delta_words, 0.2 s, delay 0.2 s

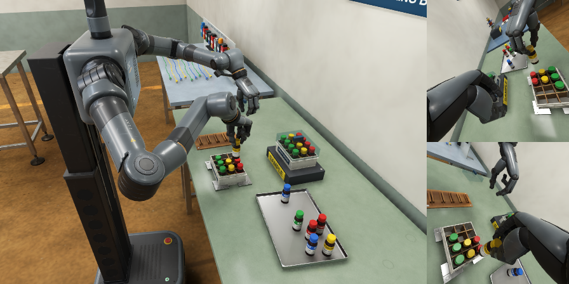R 81 585 885, 1 100 0, 66 0 75, 16, tips 17 30 123, 25 64 125, 6 61 125, -14 43 56. L 132 564 1082, 0 100 -1, -66 1 75, 21, tips 17 -29 123, 25 -66 124, 6 -65 125, -13 -40 66. Base. Camera 797, 0 56 83, 100 1 0

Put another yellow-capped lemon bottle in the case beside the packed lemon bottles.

R left 33 down 22 away 76 ccw 10 close 15t501510497i500495498m500494497r500500500 L right 0 open 1t500500500i500500500m500500500r500500499 B500500500
